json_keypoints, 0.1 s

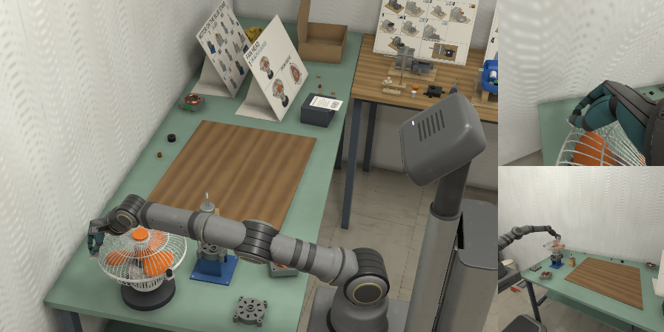R 753 -9 182, 30 29 -91, 69 -72 0, 4, tips 13 27 104, 13 50 105, 6 38 53. Base. Camera 65 1029 1297, 20 -78 -59, -97 -24 -1
{"arm": {"points": [716.1, -43.8, 290.4, 744.4, 0.0, 181.7, 760.9, -17.2, 181.6], "thumb": [13.1, 27.3, 104.1], "index": [13.2, 49.9, 104.8], "middle": [5.5, 37.7, 52.5]}, "base": [0.0, 0.0, 0.000]}

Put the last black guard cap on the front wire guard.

{"arm": {"points": [715.4, -44.3, 287.8, 745.1, -1.8, 179.1, 758.9, -16.3, 179.1], "thumb": [13.7, 36.9, 101.1], "index": [14.6, 40.5, 101.4], "middle": [5.5, 37.7, 52.4]}}
